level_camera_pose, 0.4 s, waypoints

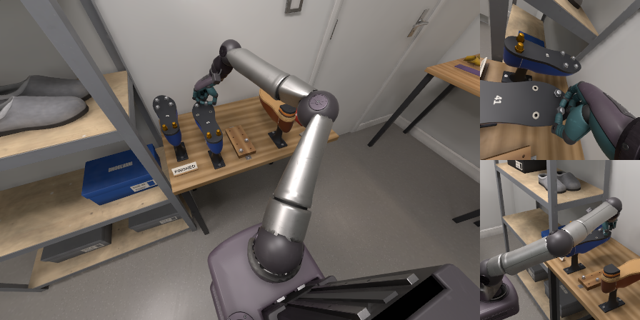R -142 459 646, 1 100 0, -98 1 18, 5, tips 18 32 106, 18 60 107, 6 44 72, -10 40 64, -21 39 58. Base. Camera 626, 0 79 61, 100 0 0
R464615412501600500402501518005t500500500i500500500m500500500r500500500l500500500 B500500500

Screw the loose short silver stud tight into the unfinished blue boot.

R465615411501600500458501591000t500508497i501490496m500500496r500500496l501501497
